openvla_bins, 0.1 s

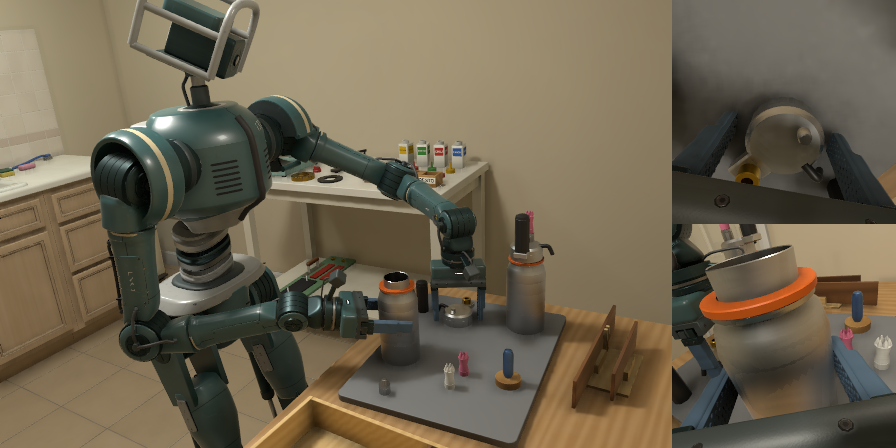R 127 177 1092, 100 5 8, 6 32 -95, 75. L 264 195 1226, 7 95 31, -99 4 12, 82. Base. Camera 631, -9 -94 -32

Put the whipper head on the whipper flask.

128 128 128 128 128 128 152 128 128 128 128 128 128 98 128 128 128
